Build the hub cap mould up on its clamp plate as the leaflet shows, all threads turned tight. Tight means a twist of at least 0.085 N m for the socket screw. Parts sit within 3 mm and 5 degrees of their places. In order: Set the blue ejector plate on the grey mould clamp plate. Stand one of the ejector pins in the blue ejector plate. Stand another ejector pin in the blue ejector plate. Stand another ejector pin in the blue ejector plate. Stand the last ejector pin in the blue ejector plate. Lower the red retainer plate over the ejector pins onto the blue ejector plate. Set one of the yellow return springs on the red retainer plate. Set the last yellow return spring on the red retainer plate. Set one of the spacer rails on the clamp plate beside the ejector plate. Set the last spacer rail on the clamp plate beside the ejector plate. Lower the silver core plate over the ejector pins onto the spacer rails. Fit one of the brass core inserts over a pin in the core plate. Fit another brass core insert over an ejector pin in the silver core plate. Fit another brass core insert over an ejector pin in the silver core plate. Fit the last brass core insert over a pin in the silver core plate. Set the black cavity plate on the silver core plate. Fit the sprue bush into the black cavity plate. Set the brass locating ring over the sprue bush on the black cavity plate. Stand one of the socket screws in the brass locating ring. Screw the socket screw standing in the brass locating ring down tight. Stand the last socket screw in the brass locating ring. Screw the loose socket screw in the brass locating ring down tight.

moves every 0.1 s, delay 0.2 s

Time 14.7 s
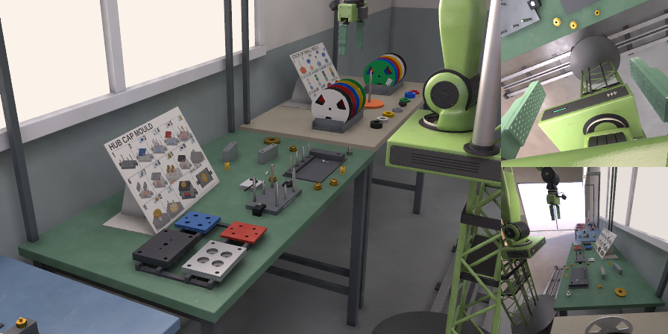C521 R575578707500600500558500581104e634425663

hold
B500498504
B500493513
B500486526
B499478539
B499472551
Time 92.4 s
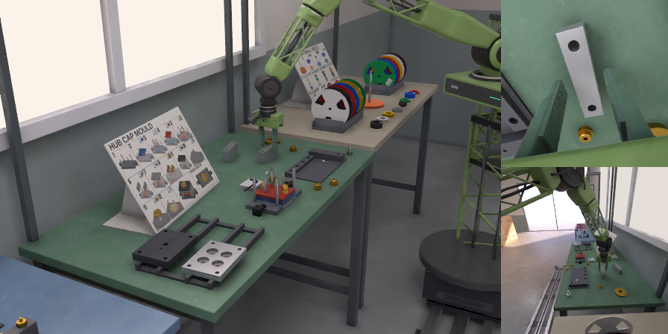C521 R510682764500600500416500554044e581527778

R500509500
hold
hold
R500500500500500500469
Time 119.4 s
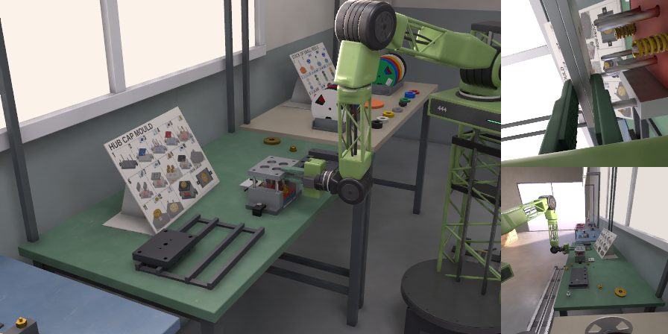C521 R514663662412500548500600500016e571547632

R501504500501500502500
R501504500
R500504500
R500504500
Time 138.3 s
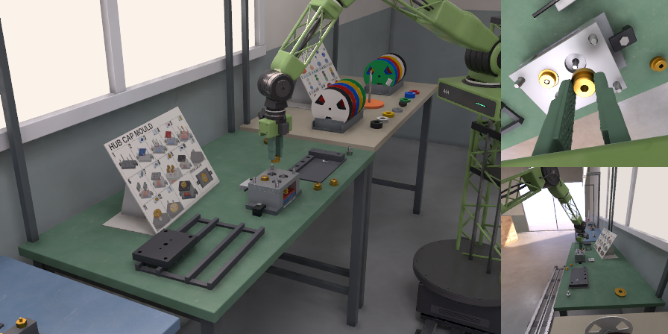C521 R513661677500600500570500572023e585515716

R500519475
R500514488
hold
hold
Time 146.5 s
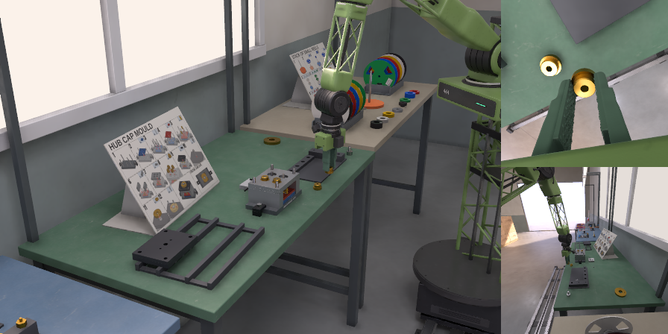C521 R558678699500600501570499571023e592505716

R455483480
R454486480
R453488480
R452492479
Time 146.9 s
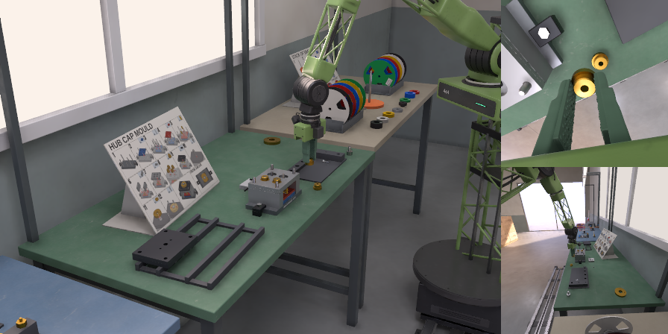C521 R540668690501600501570499572023e591505718

R453496480
R459503482
R468508486
R482507492
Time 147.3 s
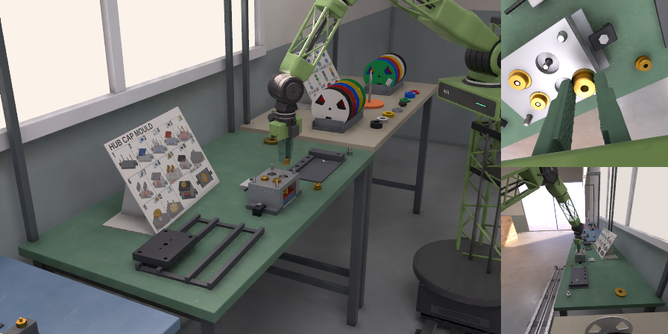C521 R519664682501600501570499572023e586514716

hold
hold
hold
hold
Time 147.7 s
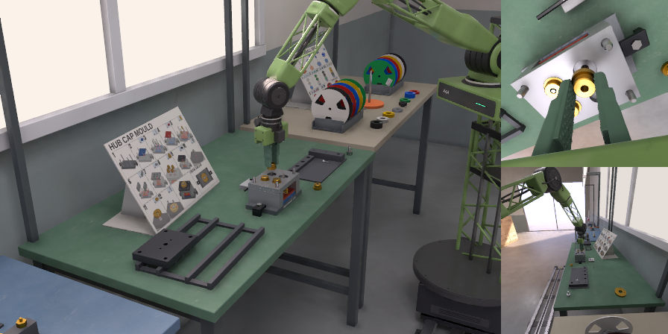C521 R510666678500600501570499572023e583521715

hold
R500501500
R499504500
R499505500
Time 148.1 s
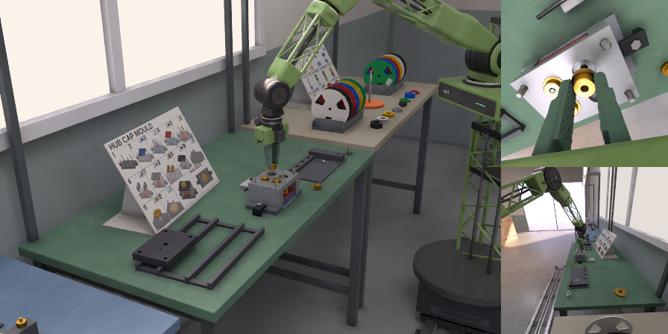C521 R511666678500600501570500572023e583521715

R500506501
R500506501
R500506500
R500505499
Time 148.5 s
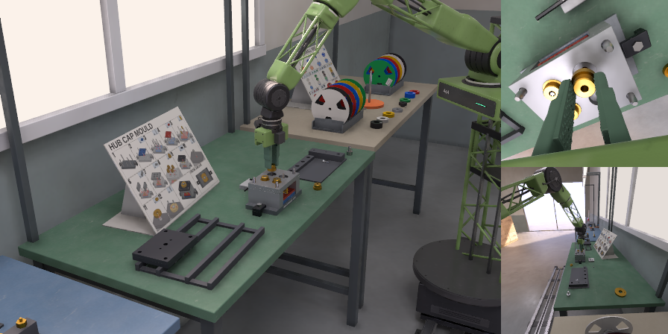C521 R510668678500600501570500572023e582522715

R500505500
R500505500
R500506500
R500505500
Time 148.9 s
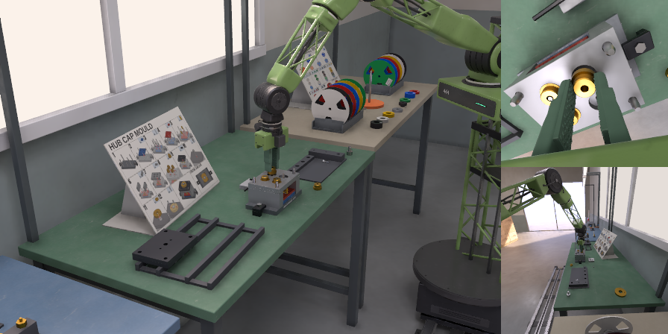C521 R510671678500600501570500572023e581524714

R500505500
R500505500
hold
R500501500
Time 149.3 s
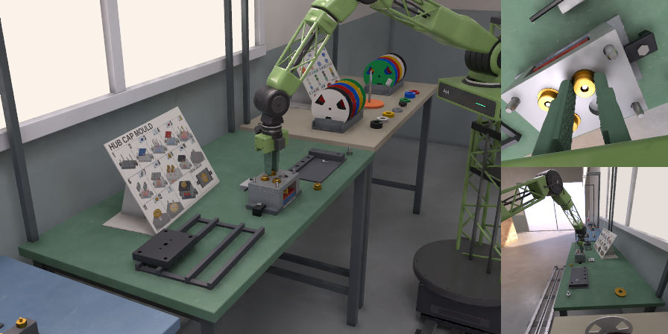C521 R510673678500600501570500572023e581526714

hold
hold
R500501500500500500510
R500501500500500500507
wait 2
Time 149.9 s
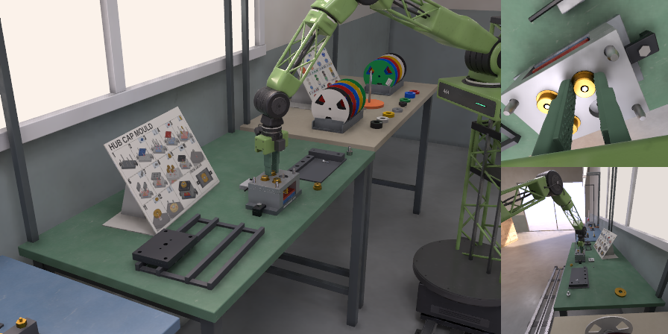C521 R510674678500600501570500572023e580526714

R500494500
R501482501
R510475504500500500507
R526477510
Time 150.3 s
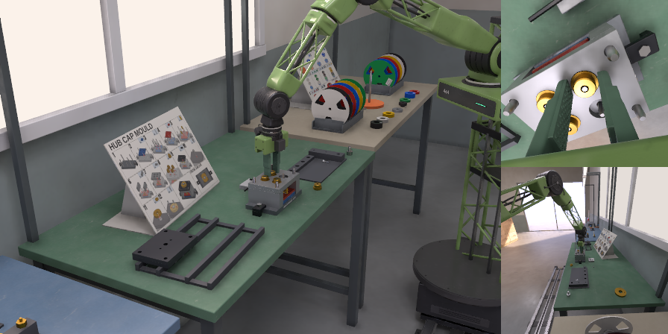C521 R510674678500600501570500572030e581526714

R539487514
R545497516
R546506517
R546512517
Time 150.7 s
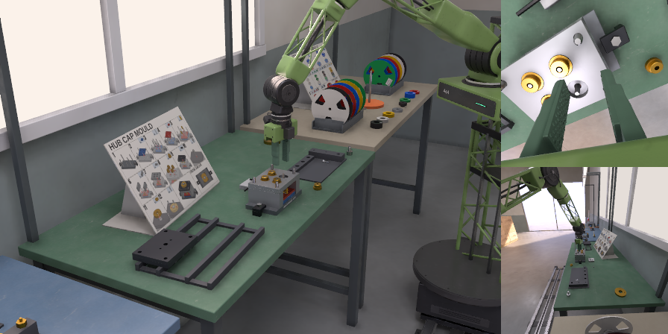C521 R520665682500600500570500572037e586513716

R544518516
R540526515
R532531512
R520531508
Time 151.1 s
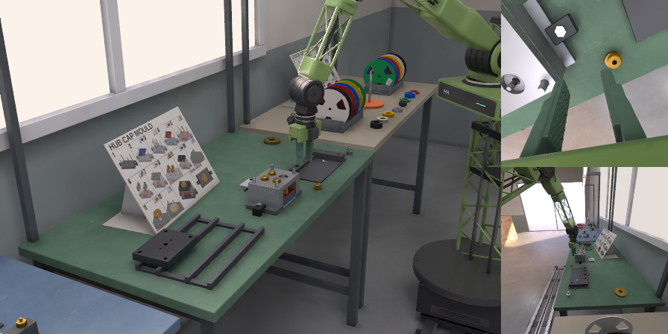C521 R540670689500600500570500572037e591506716

R510525504
R504513502
hold
R500500500
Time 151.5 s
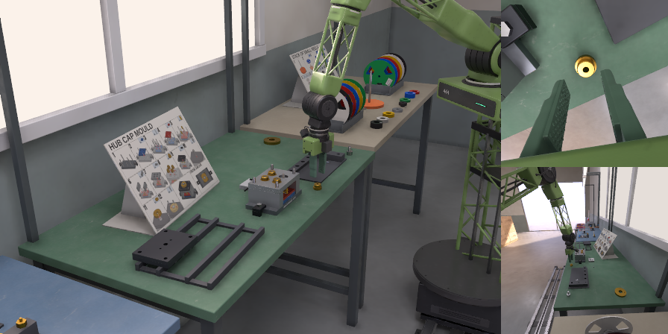C521 R550682693500600501570500572037e589512714

hold
hold
R500511500
R499522500
